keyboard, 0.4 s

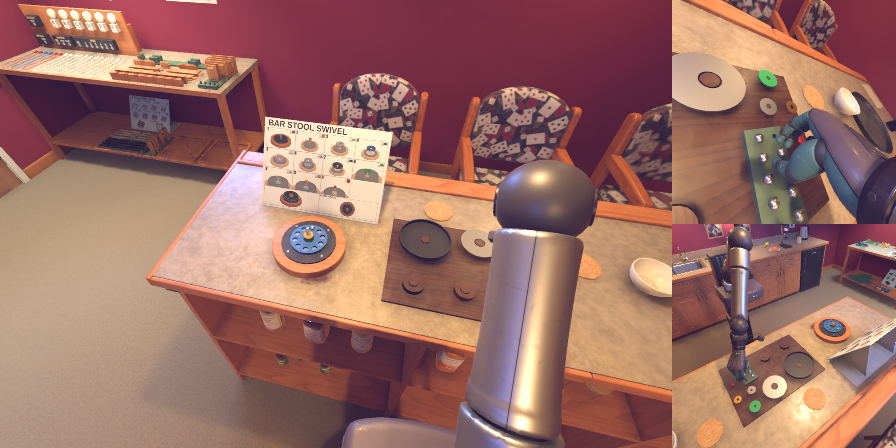R 500 734 464, 0 100 0, 82 0 57, 22, tips 14 28 124, 23 65 125, 6 65 126, -10 40 66, -22 39 59. Base. Camera 774, 0 73 68, 100 0 0

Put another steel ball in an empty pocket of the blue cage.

> f1 x6 thumb 1 4 0 index 0 -5 0 middle 0 -6 0
